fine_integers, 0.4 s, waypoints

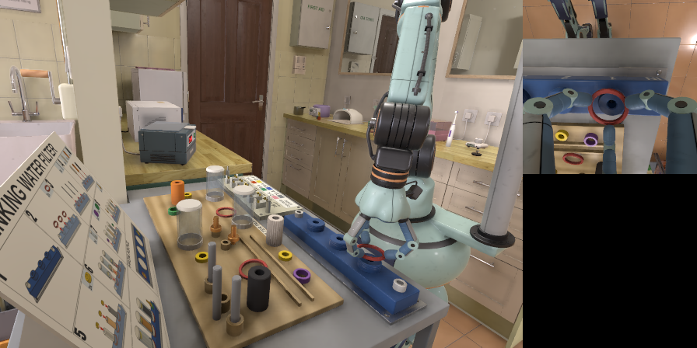R 265 156 69, -3 -5 -100, 52 85 -6, 49, tips 0 -35 137, 27 15 133, -28 15 133. Base. Camera 719 475 382, -49 -82 -31, -87 50 6
26503,15600,6935,-8415,-30080,900,4896,0,-3501,13721,2720,1474,13340,-2767,1501,13328,0,0,0

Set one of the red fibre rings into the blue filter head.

26674,15901,6662,-8380,-29962,1246,3415,0,-2989,13538,2297,1168,13173,-2332,1163,13155,-18,11,0
